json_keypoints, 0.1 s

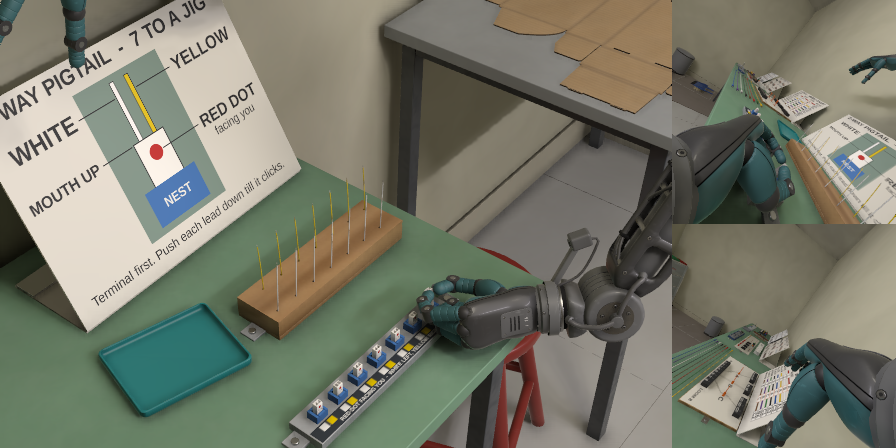R 517 -79 404, 40 7 -91, 90 16 41, 96, tips 15 -12 123, 21 106 124, 4 106 125, -13 107 122. L 171 146 41, 24 -95 -22, -97 -22 -10, 0, tips 18 -35 106, 19 -55 108, 7 -45 63, -10 -43 56. Base. Camera 830 818 941, -47 -61 -64, -79 62 -1
{"right": {"points": [468.5, -88.0, 513.7, 465.0, -88.0, 380.5, 569.1, -70.1, 428.2], "thumb": [14.9, -12.1, 123.1], "index": [21.1, 105.7, 124.2], "middle": [3.9, 106.3, 125.3], "ring": [-12.5, 106.7, 121.6]}, "left": {"points": [142.5, 259.4, 66.6, 161.5, 143.6, 39.5, 181.1, 148.1, 41.5], "thumb": [17.8, -34.7, 106.1], "index": [18.7, -55.0, 108.0], "middle": [6.8, -44.7, 63.1], "ring": [-9.9, -42.5, 55.9]}, "base": [0.0, 0.0, 0.000]}

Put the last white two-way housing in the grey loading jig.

{"right": {"thumb": [14.9, -12.0, 123.1]}, "left": {"points": [141.9, 258.6, 65.6, 161.0, 142.8, 38.5, 180.4, 147.3, 40.5], "thumb": [18.3, -41.7, 102.8], "index": [19.7, -49.2, 104.7], "ring": [-9.8, -42.6, 55.8]}}
